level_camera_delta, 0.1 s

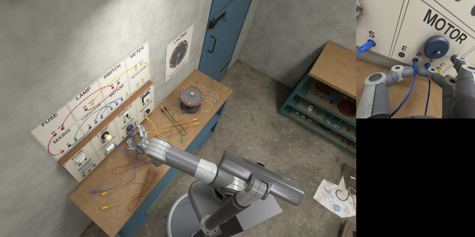R -212 1441 745, -70 26 67, 55 -41 73, 5, tips 0 -16 158, 30 94 176, 0 12 161, -30 95 177. Base. Camera 2381, 6 85 53, 100 -7 0

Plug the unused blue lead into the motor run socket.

R498497500507494510495t500508495i500499501m500487492r500499500 B500500500
